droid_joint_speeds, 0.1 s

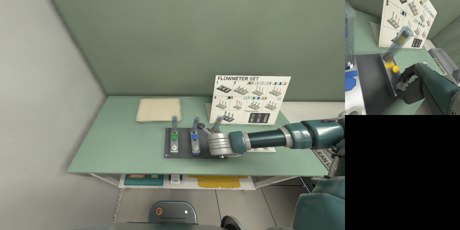R joints 93 56 -129 135 -141 92 -38, 386 -234 912, 0 0 -100, 61 -79 0, 19, tips 15 30 124, 23 62 125, 6 65 125, -10 40 62, -21 39 56. Torso joints 759. Base. Camera 129 -3 1476, 64 1 -77, 2 -100 0

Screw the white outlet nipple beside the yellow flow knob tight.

[-0.35, -0.31, 0.67, -0.57, 1.28, 0.59, 1.43, 0.96, 0.000, 0.000, 0.000, 0.000, 0.000, 0.000, 0.000, 0.000, 0.000, 0.000, -0.001, -0.015, 0.000, 0.000, 0.000, 0.000, 0.000, 0.000, 0.00]
